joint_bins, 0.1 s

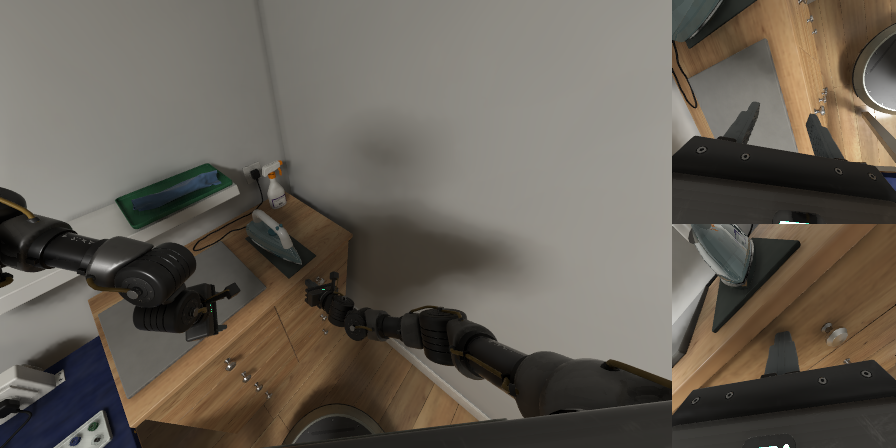R joints 35 5 -92 56 25 -15 -101, 584 57 806, 75 52 -40, 38 -84 -39, 0. L joints 92 38 -123 139 -72 -44 -70, 402 271 999, 39 2 -92, -90 -19 -38, 66. Torso joints 876. Base. Head -5 45. Camera 122 -12 1575, 71 -6 -70, -9 -100 0

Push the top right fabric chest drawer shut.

127 133 127 137 130 124 126 0 128 127 128 129 127 128 130 153 128 128 128 128 128 128
